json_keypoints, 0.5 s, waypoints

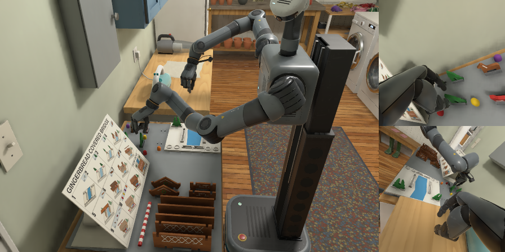R 475 -319 939, 0 0 -100, 42 91 0, 9, tips 17 28 123, 25 64 125, 6 44 75, -13 40 67. L 685 6 869, 1 13 -99, -87 -48 -7, 9, tips 17 -28 124, 25 -64 125, 6 -44 75, -13 -40 67. Base. Camera 347 1065 1638, 8 -82 -56, -100 -9 -1
{"right": {"points": [475.1, -318.9, 1058.8, 468.8, -332.4, 938.8, 481.1, -306.0, 938.7], "thumb": [16.9, 28.3, 123.4], "index": [25.0, 63.8, 124.6], "middle": [5.6, 44.0, 75.1], "ring": [-13.1, 40.0, 67.1]}, "left": {"points": [684.2, -9.7, 988.2, 672.4, -0.6, 868.2, 697.9, 13.5, 870.3], "thumb": [17.3, -28.5, 123.9], "index": [25.1, -64.2, 125.2], "middle": [5.6, -44.1, 74.5], "ring": [-13.1, -40.2, 66.5]}, "base": [0.0, 0.0, 0.000]}

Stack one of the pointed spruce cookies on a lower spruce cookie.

{"right": {"points": [475.2, -319.1, 1058.7, 468.9, -332.7, 938.7, 481.3, -306.1, 938.7], "thumb": [17.0, 28.0, 123.4], "index": [24.9, 63.2, 124.7], "middle": [5.6, 44.4, 74.6], "ring": [-13.1, 40.1, 67.3]}, "left": {"points": [683.9, -9.3, 980.5, 675.9, 2.0, 860.8, 693.8, 11.8, 862.3], "thumb": [16.6, -39.3, 123.9], "index": [23.5, -52.0, 125.3], "middle": [5.6, -44.1, 74.4], "ring": [-13.3, -40.2, 65.8]}}
